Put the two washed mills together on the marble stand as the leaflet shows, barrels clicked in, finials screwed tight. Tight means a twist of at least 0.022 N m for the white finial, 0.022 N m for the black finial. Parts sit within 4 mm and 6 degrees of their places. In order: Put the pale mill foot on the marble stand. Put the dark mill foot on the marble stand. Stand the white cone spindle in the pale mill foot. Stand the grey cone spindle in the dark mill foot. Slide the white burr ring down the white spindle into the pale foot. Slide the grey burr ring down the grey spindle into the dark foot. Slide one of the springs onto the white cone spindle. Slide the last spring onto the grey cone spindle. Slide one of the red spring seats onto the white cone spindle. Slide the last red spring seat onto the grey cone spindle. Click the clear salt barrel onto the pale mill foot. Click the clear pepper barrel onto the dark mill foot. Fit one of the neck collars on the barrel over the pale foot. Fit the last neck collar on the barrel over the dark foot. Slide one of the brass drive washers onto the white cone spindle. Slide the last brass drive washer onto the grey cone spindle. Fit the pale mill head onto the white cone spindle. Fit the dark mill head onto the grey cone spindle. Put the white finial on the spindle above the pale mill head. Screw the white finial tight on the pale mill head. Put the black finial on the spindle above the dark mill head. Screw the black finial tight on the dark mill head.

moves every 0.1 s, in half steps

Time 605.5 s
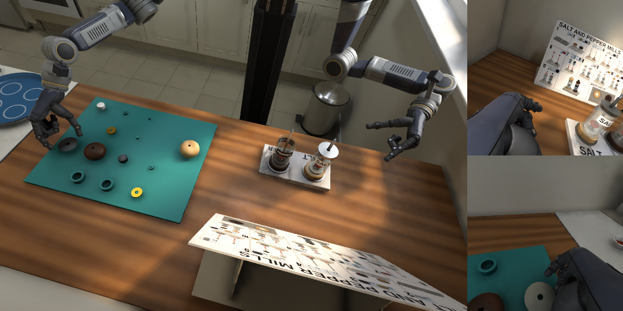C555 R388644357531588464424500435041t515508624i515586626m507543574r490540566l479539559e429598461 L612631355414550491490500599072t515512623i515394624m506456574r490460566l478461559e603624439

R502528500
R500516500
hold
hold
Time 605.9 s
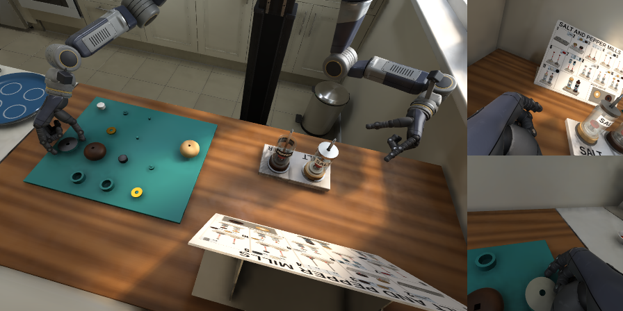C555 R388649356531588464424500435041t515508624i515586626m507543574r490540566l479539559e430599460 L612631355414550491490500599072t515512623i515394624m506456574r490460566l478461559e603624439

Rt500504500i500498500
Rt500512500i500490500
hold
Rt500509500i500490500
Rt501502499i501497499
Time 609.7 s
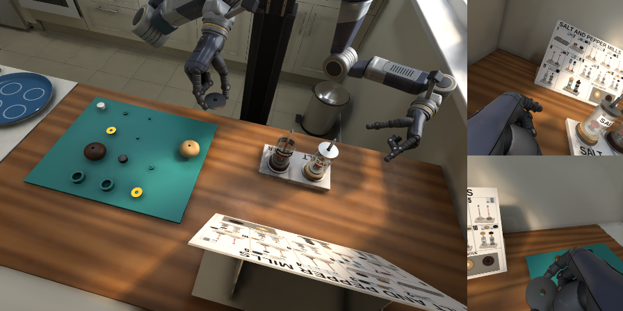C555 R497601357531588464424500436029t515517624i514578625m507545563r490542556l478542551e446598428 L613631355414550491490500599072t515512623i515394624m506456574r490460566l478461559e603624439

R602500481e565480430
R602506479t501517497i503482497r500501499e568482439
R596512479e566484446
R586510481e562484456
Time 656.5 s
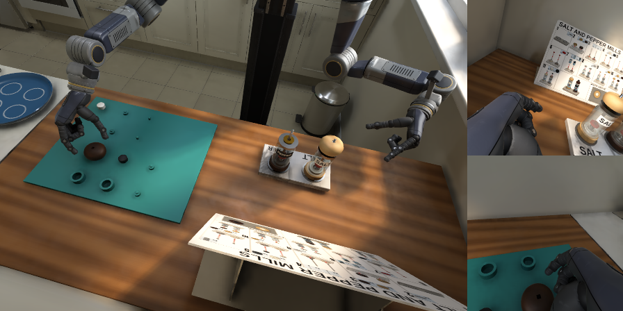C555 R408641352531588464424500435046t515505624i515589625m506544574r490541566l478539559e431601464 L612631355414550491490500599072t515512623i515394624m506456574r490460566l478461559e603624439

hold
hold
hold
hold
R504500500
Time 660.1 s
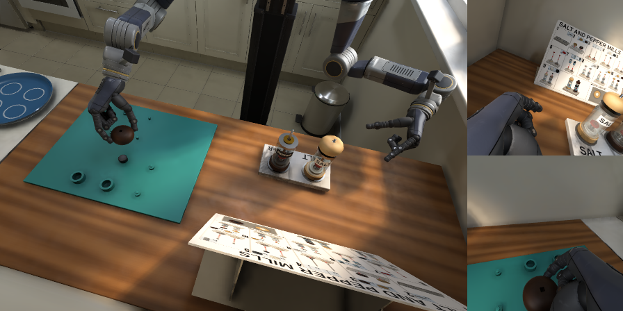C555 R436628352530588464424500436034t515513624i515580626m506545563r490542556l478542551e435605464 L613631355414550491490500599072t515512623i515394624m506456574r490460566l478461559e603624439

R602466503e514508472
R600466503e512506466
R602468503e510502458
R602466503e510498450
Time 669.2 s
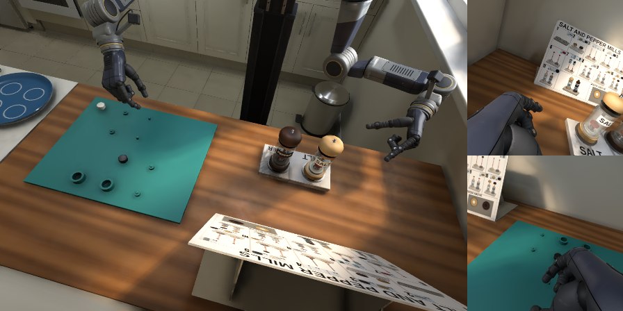C555 R436629385547588492482501402021t515521625i515573625m507543575r490540566l479539560e426589491 L612631355414550491490500599072t515512623i515394624m506456574r490460566l478461559e603624439

R404518535500472500500
R404518535500474500500e486488478
R404516535498480500500e484486476
R404518537498486502500e484486476
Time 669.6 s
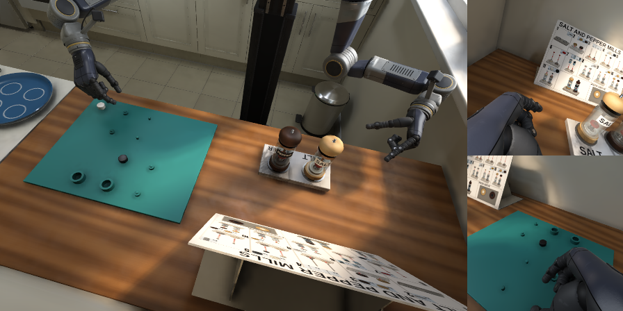C555 R415632392548588499499500400021t515521625i515573625m507543575r490540566l479539560e424587488 L612631355414550491490500599072t515512623i515394624m506456574r490460566l478461559e603624439

R408524535e486490474
R418530533e488492472
R440538526
R464538516
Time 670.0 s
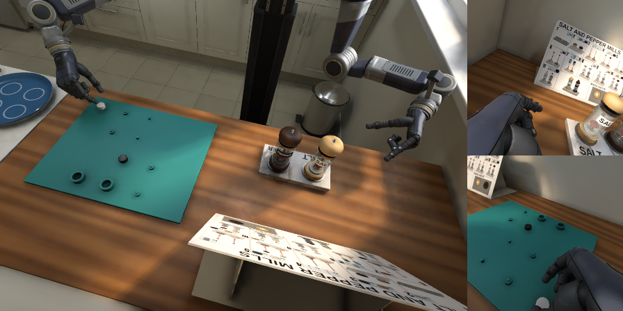C555 R399640398548588500500499400021t515521625i515573625m507543575r490540566l479539560e422586482 L612631355414550491490500599072t515512623i515394624m506456574r490460566l478461559e603624439

R486524508
R498508504
hold
hold
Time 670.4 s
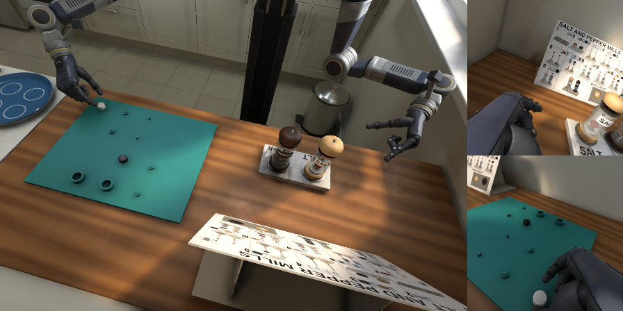C555 R398642399547588500501500400021t515521625i515573625m507543575r490540566l479539560e422587481 L612631355414550491490500599072t515512623i515394624m506456574r490460566l478461559e603624439

hold
hold
R502498500
R504496498
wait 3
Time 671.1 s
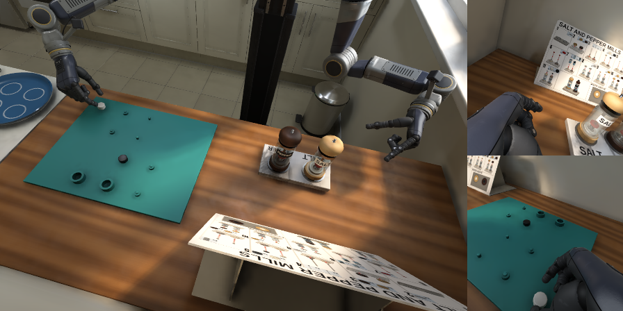C555 R398642398547588500500500400021t515521625i515573625m507543575r490540566l479539560e422587481 L612631355414550491490500599072t515512623i515394624m506456574r490460566l478461559e603624439

R502514500
R502530498
R502534498
R500530500
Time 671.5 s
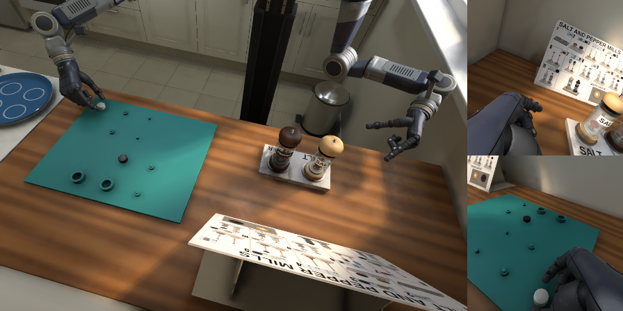C555 R398647398547588500501500400021t515521625i515573625m507543575r490540566l479539560e423589479 L612631355414550491490500599072t515512623i515394624m506456574r490460566l478461559e603624439

R500518502
hold
hold
R502498502t500506500i500497500
Rt500512500i500489501
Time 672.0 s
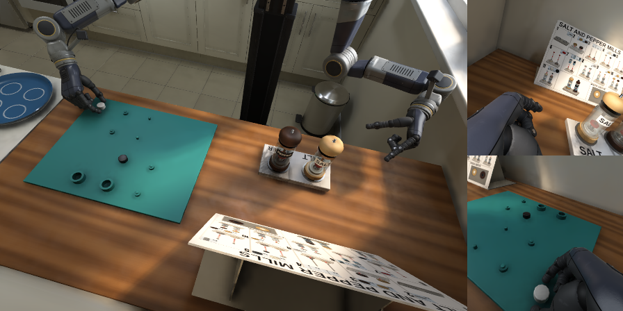C555 R398649398547588500500500400020t515523625i515572625m507543575r490540566l479539560e423590478 L612631355414550491490500599072t515512623i515394624m506456574r490460566l478461559e603624439

Rt500506499i500489500
Rt500505500i500494500
Rt500503499i500496499
Rt501509498i501493498m500500498r500500498l500500498
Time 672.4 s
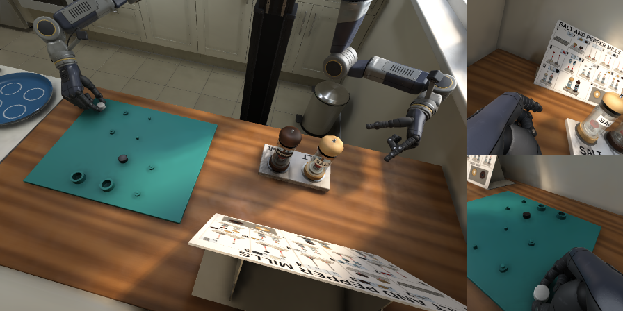C555 R398649398547588500500500400010t515529625i515564626m507543575r490540566l479539560e423590478 L612631355414550491490500599072t515512623i515394624m506456574r490460566l478461559e603624439

Rt501510497i502491497m500500497r500500497l501500497
Rm500500497r500500497
Rt500510498i501490498m500500497r500500497l501501497
Rt500509498m500500497r500500497
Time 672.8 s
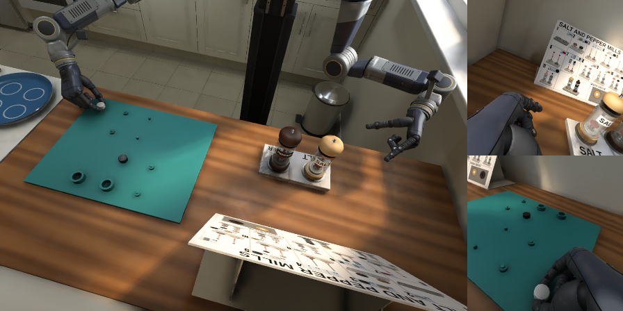C555 R398649398547588500500500400008t515530624i516564626m507544571r490540563l479539556e423590478 L612631355414550491490500599072t515512623i515394624m506456574r490460566l478461559e603624439

Rm500500497r500500497l500500498
R502494502i502490497m500500497r500500497l500500498 L498498500500500502500t500496501i500504501
R506478500 L486492494500500506500t500488502i500511502
R512460498m500500497r500501497l500501498e492484516 L472484486500502510500t500488501i500508501
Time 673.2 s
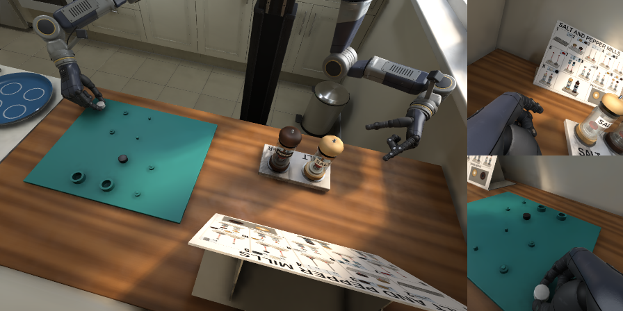C555 R399648398547588500500500400009t515530624i516563626m507544567r490540559l479540554e423589479 L611630354413549491490500599064t515507624i515400625m506456574r490460566l478461559e602624439

R532446490 L462478480500504514500t500495500i500506500
R552438482t501509498m500500497l500501498 L456476476500504516500t500497500i500504500
R574446475r499501499 L454474476500506516500t500497500i500504500
R588458469e504500520 L454474476498506516500t500484501i500515501m500500498r500500498l501499498
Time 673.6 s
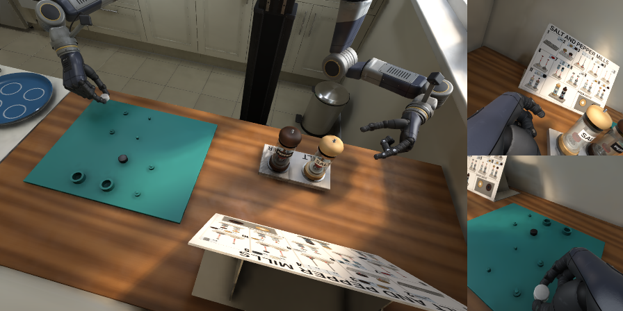C555 R409636394547588500500500400009t515530625i516563626m507544564r490541557l478541551e423587485 L601625349408539494494499600052t515499625i515408625m506456574r490460566l478461559e602624438

R596468467500502498500m500501499r500501499l500501499e504502516 L454474476498504516500t500497500i500505500m500501500r499500500l501500500
R596472467500506498500e506504512 L452474476500504516500t500503499i500497499m500500501r500500501
R596474469500512498500e506504512 L450474476500504516500i500492499m500500501r500500501l500500501
R596474469500518500500e504502510 L450478478498504516500
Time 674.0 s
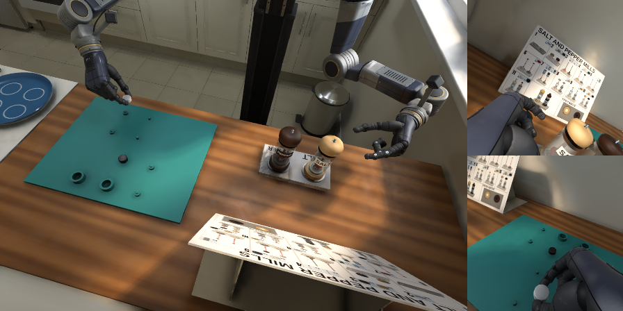C555 R427630387547588499497500400009t515530625i516563626m507545563r490542556l478542551e424588488 L592619344404529497497499600047t515496625i515411625m506457574r490460566l479461559e602624436

R596474469500522500500e500498504 L448484482498502514500
R596472469498524500500 L444490486500502510500
R596472469498524500500 L440498492
R596474469500522498500 L442504498
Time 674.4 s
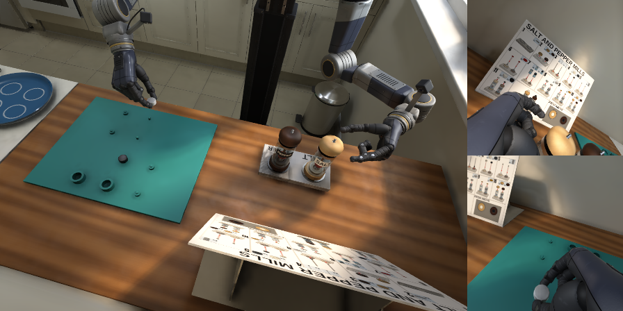C555 R450624379546588490479500402009t515530625i516563626m507545563r490542556l478542551e424587487 L578616340402521500499499600050t515498624i515408625m506457574r490460566l479461559e600624436

R596474469500522498500 L448506500
R596474467500524500500 L458506502
R596474467500524500500 L478504502
R594474469500524500500e515530408
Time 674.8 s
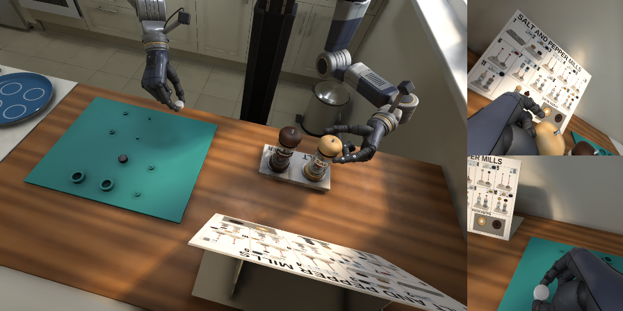C555 R471619371544588483463500407009t515530625i516563626m507545563r490542556l478542551e425593474 L569617339402521499499499600050t515498624i515408625m506457574r490460566l479461559e597625438

R594474469500524500500e521524394
R596472467498524500500e531520382
R596474467498524500500e543512374
R596474469500524500500e553502370
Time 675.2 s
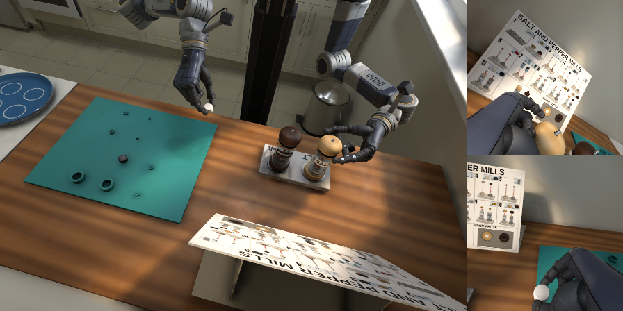C555 R492613364540588475447500415009t515530625i516563626m507545563r490542556l478542551e431597449 L569618339402521499499499600050t515498624i515408625m506457574r490460566l479461559e597625438

R596474469500522498500t502510498i501491498r499501500e565492372
R598474469500522500500e575484377
R598474469500522500500e587476383
R598476469498522500500e595472397
